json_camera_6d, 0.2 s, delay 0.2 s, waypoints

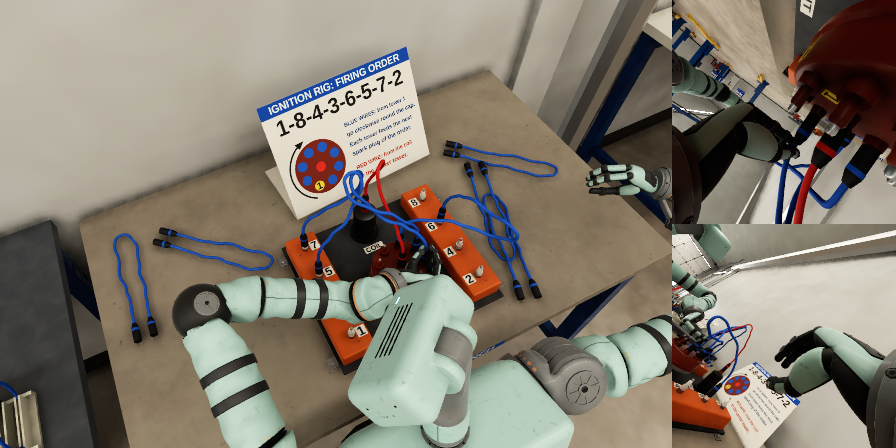R 531 -79 1024, -85 17 50, -51 -51 -70, 22, tips 12 22 104, 20 57 105, 5 57 105. L 189 56 1025, 32 -75 58, -91 -41 -2, 0, tips 13 -30 106, 18 -44 106, 5 -39 106. Base. Camera 1052, -3 -56 -83
{"right": {"position": [0.531, -0.079, 1.024], "rotation": [-0.137, 0.847, -0.513, -0.509, -0.505, -0.697], "gripper": 0.022, "thumb": [0.012, 0.022, 0.104], "index": [0.020, 0.057, 0.105], "middle": [0.005, 0.057, 0.105]}, "left": {"position": [0.189, 0.056, 1.025], "rotation": [-0.254, 0.526, 0.812, -0.912, -0.409, -0.020], "gripper": 0.000, "thumb": [0.013, -0.030, 0.106], "index": [0.018, -0.044, 0.106], "middle": [0.005, -0.039, 0.106]}, "base": [0.000, 0.000, 0.000]}

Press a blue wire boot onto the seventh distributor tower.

{"right": {"position": [0.530, -0.080, 1.025], "rotation": [-0.142, 0.842, -0.521, -0.500, -0.515, -0.696], "gripper": 0.022, "thumb": [0.012, 0.022, 0.104], "index": [0.020, 0.057, 0.105], "middle": [0.005, 0.057, 0.105]}, "left": {"position": [0.188, 0.057, 1.031], "rotation": [-0.258, 0.540, 0.801, -0.912, -0.411, -0.016], "gripper": 0.000, "thumb": [0.014, -0.048, 0.100], "index": [0.018, -0.036, 0.103], "middle": [0.005, -0.034, 0.102]}, "base": [0.000, 0.000, 0.000]}
